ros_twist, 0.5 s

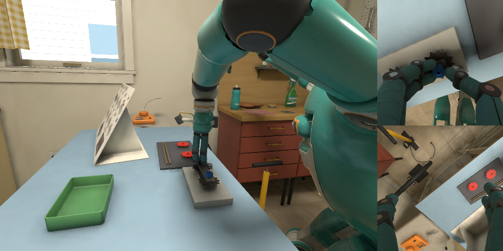R 478 -167 341, 0 0 -100, 0 100 0, 126, tips 0 -75 146, 12 74 147, -12 74 147. L 433 222 73, 0 -1 -100, 19 -98 1, 12, tips 0 15 143, 12 -14 146, -12 -14 144. Base. Camera 253 725 318, 40 -88 -26, -91 -42 3

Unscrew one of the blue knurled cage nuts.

right_twist: {linear: {x: 0.000, y: 0.000, z: 0.000}, angular: {x: 0.00, y: 0.00, z: 0.00}}
right_gripper: {position: 0.126}
right_thumb: {thumb_x: 0.000, thumb_y: 0.000, thumb_z: 0.000}
right_index: {index_x: 0.000, index_y: 0.000, index_z: 0.000}
right_middle: {middle_x: 0.000, middle_y: 0.000, middle_z: 0.000}
left_twist: {linear: {x: -0.005, y: 0.002, z: 0.000}, angular: {x: 0.02, y: -0.01, z: -2.23}}
left_gripper: {position: 0.000}
left_thumb: {thumb_x: 0.000, thumb_y: 0.000, thumb_z: 0.000}
left_index: {index_x: 0.000, index_y: 0.002, index_z: 0.000}
left_middle: {middle_x: 0.000, middle_y: 0.003, middle_z: -0.001}
cmd_vel: {linear: {x: 0.000, y: 0.000}, angular: {z: 0.000}}
